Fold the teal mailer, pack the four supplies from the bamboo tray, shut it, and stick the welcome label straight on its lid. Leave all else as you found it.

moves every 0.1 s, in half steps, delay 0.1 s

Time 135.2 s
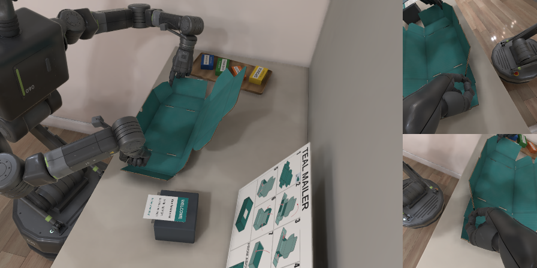C546 R451704412468592477533534588000t533578594i528605623m506540564r490538558l478538555e391667375 L482704535483592535514467593000t532422595i528395623m505460564r490462559l478463554e441669589

R534486521 L520484463i501491496
R533486527501500498500i502508496 L516486458498500499500i502493496
R532486528505500496500i501506497 L513486454494498499500
R528490535511502490500i501504498 L507490453488498497500
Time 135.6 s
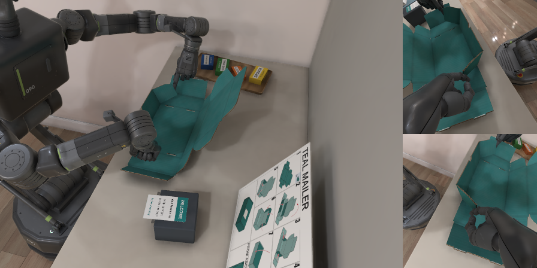C546 R458702416468592478533532589000t533578594i529615619m506540564r490538558l478538555e397665381 L486702527483593533514469594000t532422595i529386619m505460564r490462559l478463554e446671583

R522494537517504487500i501502499 L502494454480496495500i500499500
R513498529514504488500 L498498468483496494500i500501501
L498498485490498497500
R499498502502500497500i500499500 Li499500500
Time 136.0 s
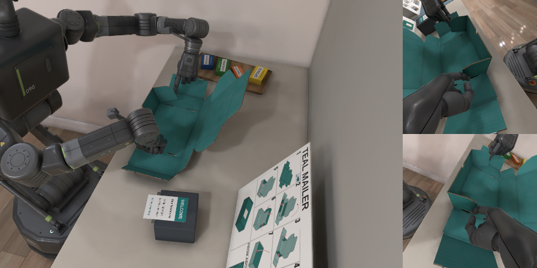C546 R462702422474596486536523590000t533578594i530616619m506540564r490538558l478538555e397667382 L487702521485596524511478597000t532422595i530386620m505460564r490462559l478463554e446673582

R498498499i500498501 Li500501500
Ri500497501 Li500502501
hold
Ri499497501
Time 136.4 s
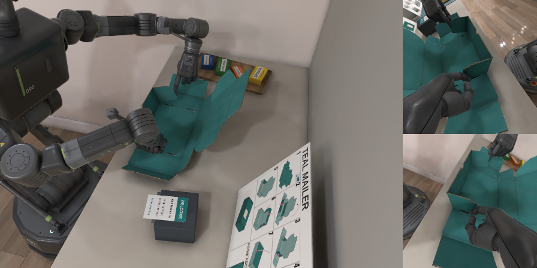C546 R462702422475596487536522590000t533578594i530613620m506540564r490538558l478538555e397667382 L487702520485596524512478597000t532422595i530388621m505460564r490462559l478463554e446673582

R497502512505500496500i499497501 L491500488494498499500i499502501
R499506529513502489500e491516492 L484506472483498497500
R497512545518504485500i499498501 L475510460479496497500
R495512548517504487500i499498501 L472512457479496497500
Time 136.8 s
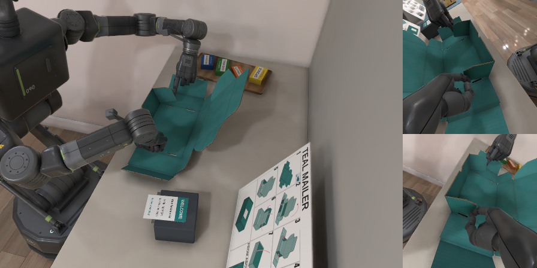C546 R462703427480598493538514591000t533578594i529609621m506540564r490538558l478538555e395670381 L485703516486598515510486599000t532422595i528391622m505460564r490462559l478463554e444674584

R491512550512502491500 L467510457485498498500
R488510551i500501500 L465510458
R481510551 L460510462
R475510546i501503499 L457512467i501498499
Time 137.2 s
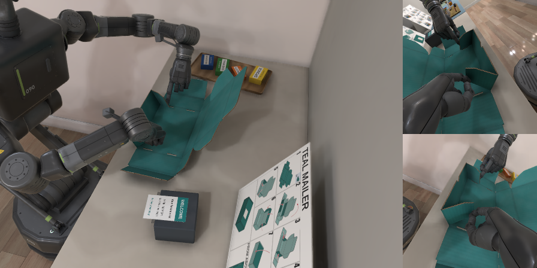C546 R461706437484599499540508591000t533578594i528607622m506540564r490538558l478538555e394675381 L479706508487599509509493599000t532422595i528391622m505460564r490462559l478463554e443676585

R472512539i501503499 L456512476
R472512532i501503499 L459510483i501498499
R478510522i501503499 L469508489
R487504511i501502499 L483504494
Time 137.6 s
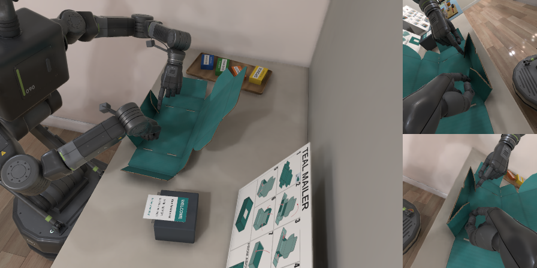C546 R456708444484599498540508591000t533578594i528610621m506540564r490538558l478538555e393677381 L471708504487599509509493599000t532422595i529390621m505460564r490462559l478463554e441677586

R496500500 L496498500
R503494490i501501500 L507494504
R514488476 L523488512
R525482462i501499500 L540484519
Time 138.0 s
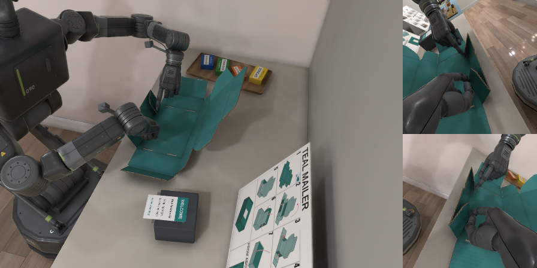C546 R457708443484599499540508591000t533578594i529612621m506540564r490538559l478538555e393677381 L473708505487599509509493599000t532422595i529389621m505460564r490462559l478463554e442677586

R527480446i501500500 L549480532
R524480437497500501500i500499500 L550480541503500499500
R515478432492498505500 L545478550511502502500i500501500
R508476432485498510500i499498501 L538474553520502502500
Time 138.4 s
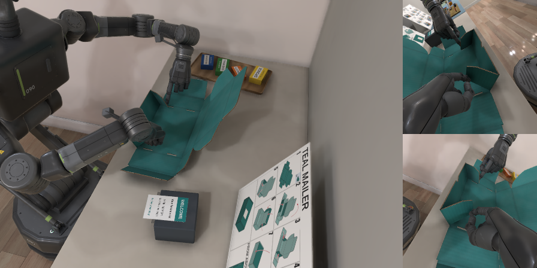C546 R462705431482598497539510591000t533578594i529611621m506540564r490538558l478538555e394673381 L482704513486599511509491599000t532422595i529390621m505460564r490462559l478463554e443675585

R502460443482496515500e519446507 L528460547524504503500
R499444455482496515500e522438511 L520444537522504502500
R496422467484496511500 L510424529518504501500e528466477
R494414475488498509500 L504412524515502502500e526452483
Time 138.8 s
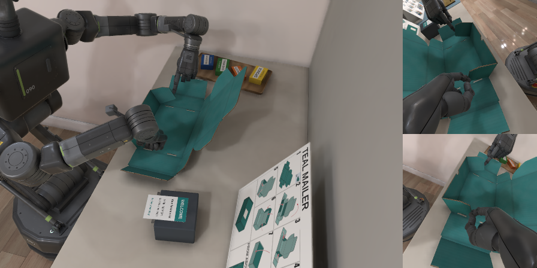C546 R462695421474595486536524590000t533578594i529610622m506540564r490538558l478538555e398662382 L487695521485596525512477597000t532422595i529390621m505460564r490462559l478463554e448671580

R491420483492498505500 L500418516511502502500e521448489
R493440489495500504500 L498438511508500502500e514456492
R495464492 L500464504e508474495
hold
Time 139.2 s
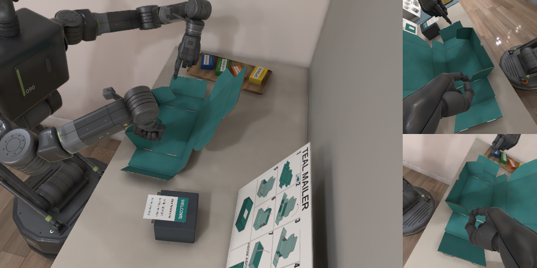C546 R461683419471594482535528589000t533578594i529610622m506540564r490538558l478538555e400654383 L488682524484594530513472595000t532422595i529390621m505460564r490462559l478463554e451662579

hold
hold
hold
hold
R509504489498504496500 L512504503500498496500
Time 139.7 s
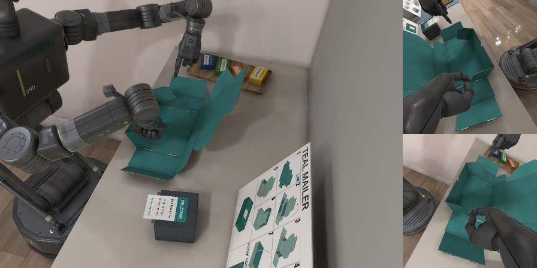C546 R461682419471594482535528589000t533578594i529610622m506540564r490538558l478538555e400654383 L488682524484594530513472595000t532422595i529390621m505460564r490462559l478463554e451662579

R524514475495508492500 L533514508499492490500
R547526456493514484500 L562526514499484483500
R563536442492520479500 L584536520499478478500
R573544432489526475500 L598542524499476474500
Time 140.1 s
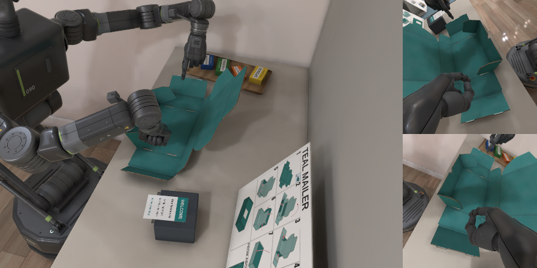C546 R469687411477595480544528585000t533578594i529610622m506540564r490538558l478538555e400655384 L499687526490595528501472596000t532422595i529390621m505460564r490462559l478463554e451663579

R574546430489526475500 L598546524499476471500
R565552441490522478500 L585552521499478474500
R551558454492516481500 L567558517499482478500
R530568474494510487500e503526507 L539566509
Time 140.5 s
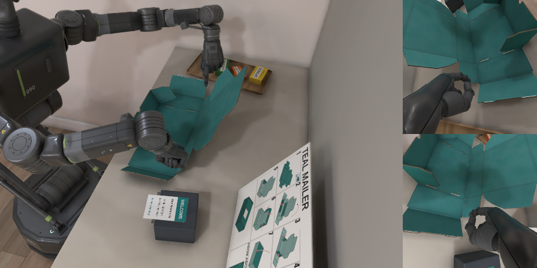C546 R483697400487596477560526575000t533578594i529610622m506540564r490538558l478538555e401658386 L516697530501596527483474595000t532422595i529390621m505460564r490462559l478463554e451666578

R513572487e498530503 L518570501500496493500
R499558502e497528501 L500556493
R497538510 L492536490
R496512514 L488512488
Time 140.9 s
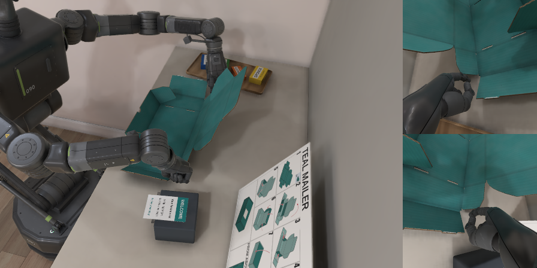C546 R485709399489596476563526574000t533578594i529610622m506540564r490538559l478538555e401663386 L519709530503596527481474595000t532422595i529390621m505460564r490462559l478463554e450670578

R495500513 L487500490
R488492512i500501499 L484492492i500500501
R483490513i501502499 L481488493
R479486515 L475482495i501497499
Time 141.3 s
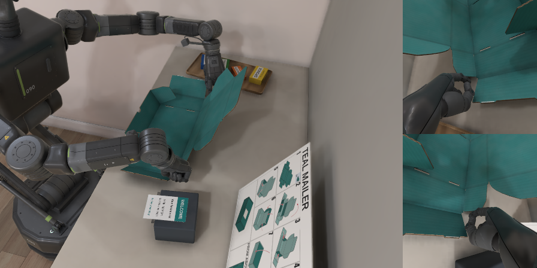C546 R484709401490596475563525573000t533578594i527606623m506540564r490538558l478538555e399664384 L516709529503596527480475595000t532422595i528393623m505460564r490462559l478463554e449670580

R475484518 L471480494i501498499
R471480522i503505498 L466478494i502495498
R468478525 L463478492i502495498
R469478528i504506497 L461478488
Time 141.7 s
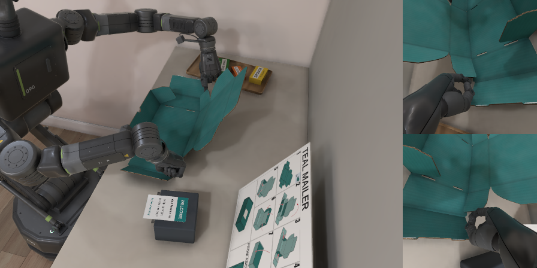C546 R479705403490596476563525573000t533578594i527605623m506540564r490538558l478538555e396664380 L511705529504596527480475595000t532422595i528395623m505460564r490462559l478463554e447668583

R472480532i503507497 L460478485i502495498
R474480536i503508497 L460480481i502493497
R477480538i502508497 L461480476i502493497
R480482542503504499500 L461482472497498501500i501494497
